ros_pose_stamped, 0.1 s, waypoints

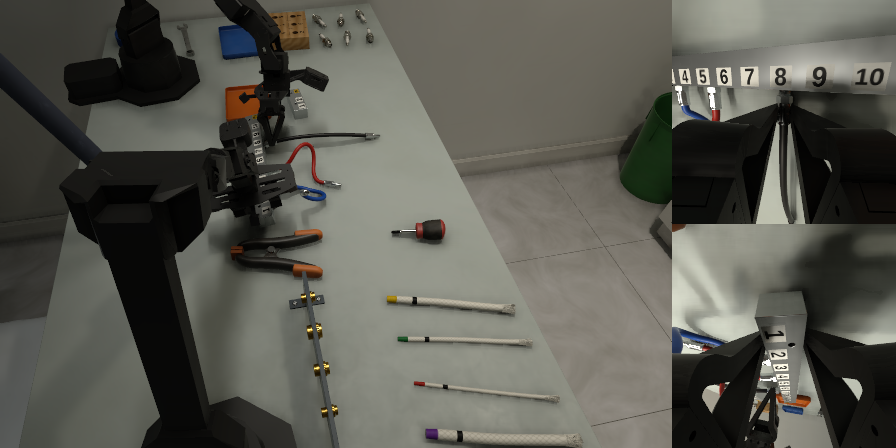R 214 -41 22, 22 38 -90, -97 14 -18, 30. L 274 126 29, -11 -33 -94, 22 91 -35, 10. Camera 151 -651 672, 20 62 -76, 95 -32 0
right_pose: {position: {x: 0.2137, y: -0.0410, z: 0.0215}, orientation: {x: -0.653, y: 0.723, z: 0.072, w: 0.215}}
right_gripper: {position: 0.0299}
left_pose: {position: {x: 0.2736, y: 0.1256, z: 0.0293}, orientation: {x: -0.117, y: -0.977, z: 0.176, w: 0.037}}
left_gripper: {position: 0.0101}

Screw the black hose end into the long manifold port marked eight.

right_pose: {position: {x: 0.2131, y: -0.0401, z: 0.0216}, orientation: {x: -0.658, y: 0.718, z: 0.071, w: 0.216}}
right_gripper: {position: 0.0257}
left_pose: {position: {x: 0.2737, y: 0.1262, z: 0.0290}, orientation: {x: -0.131, y: -0.961, z: 0.239, w: 0.038}}
left_gripper: {position: 0.0063}
